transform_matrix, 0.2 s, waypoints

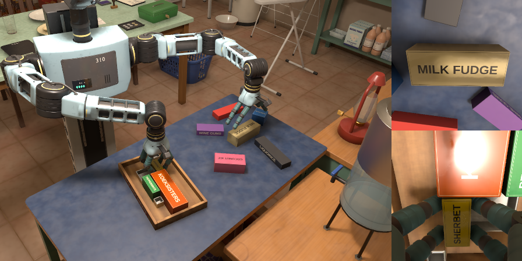R 478 100 47, 1 0 -100, 4 -100 0, 21, tips 19 -18 130, 19 19 131, -19 19 131, -19 -18 130. L 430 506 96, 0 0 -100, 24 -97 0, 112, tips 19 94 113, 19 -92 115, -19 -94 113, -19 92 115. Base. Camera 1299 -245 913, -67 40 -62, 48 88 5
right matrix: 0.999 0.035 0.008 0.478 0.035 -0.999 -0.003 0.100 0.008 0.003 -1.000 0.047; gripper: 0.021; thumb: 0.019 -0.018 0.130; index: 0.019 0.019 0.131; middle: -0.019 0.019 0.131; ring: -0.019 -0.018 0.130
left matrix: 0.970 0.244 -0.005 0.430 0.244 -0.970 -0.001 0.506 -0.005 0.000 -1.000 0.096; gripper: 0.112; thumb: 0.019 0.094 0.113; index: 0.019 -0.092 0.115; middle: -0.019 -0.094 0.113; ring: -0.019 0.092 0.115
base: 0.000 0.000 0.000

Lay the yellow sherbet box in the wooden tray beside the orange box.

right matrix: 0.999 0.035 0.007 0.477 0.035 -0.999 -0.003 0.100 0.007 0.003 -1.000 0.047; gripper: 0.006; thumb: 0.019 -0.016 0.130; index: 0.019 0.014 0.130; middle: -0.019 0.014 0.130; ring: -0.019 -0.014 0.129
left matrix: 0.970 0.244 0.002 0.431 0.244 -0.970 0.003 0.505 0.002 -0.003 -1.000 0.078; thumb: 0.019 0.092 0.115; index: 0.019 -0.088 0.118; middle: -0.019 -0.091 0.115; ring: -0.019 0.088 0.118
